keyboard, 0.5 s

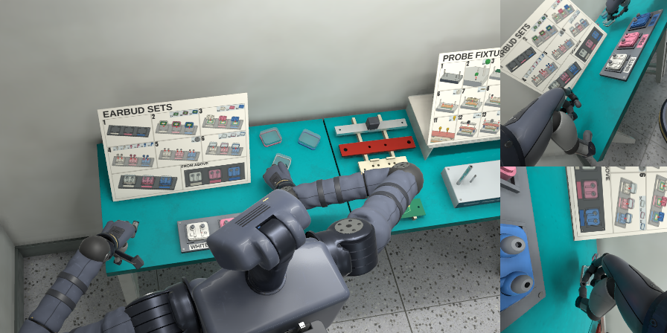R 224 1634 920, 44 80 40, -67 0 74, 2, tips 17 33 106, 18 57 108, 7 44 71, -10 41 64, -21 39 57. L -218 1581 667, 0 100 0, -33 0 -94, 32, tips 16 -14 108, 16 -79 109, 6 -43 74, -10 -40 66, -21 -39 60. Base. Camera 1659, 6 86 51, 100 -7 0

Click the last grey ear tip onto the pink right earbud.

R> d19 f10 s23 i11 q12 l10 x1 L> x1
